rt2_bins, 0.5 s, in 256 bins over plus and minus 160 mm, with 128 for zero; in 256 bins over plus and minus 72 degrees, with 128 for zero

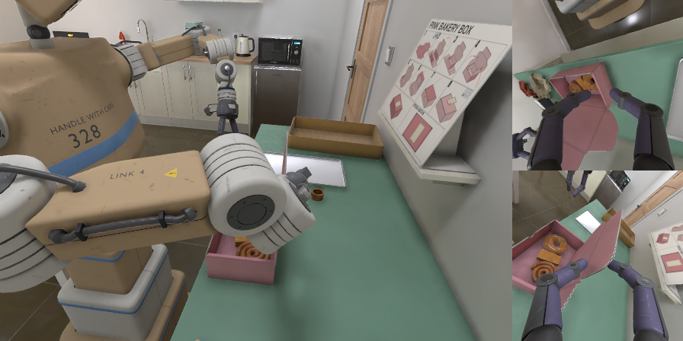R 531 -105 275, 4 90 -43, 77 25 59, 29, tips 0 -23 146, 0 23 147. L 354 209 189, 13 -50 -86, 32 84 -44, 27, tips 0 27 145, 0 -17 145. Base. Camera 523 -550 573, -9 85 -52, 99 12 2

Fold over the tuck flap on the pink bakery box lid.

0 106 136 122 105 39 171 195 128 128 128 128 128 128 128 128 128 128 128 128 196 128 128 129 128 123 130 128 128 128
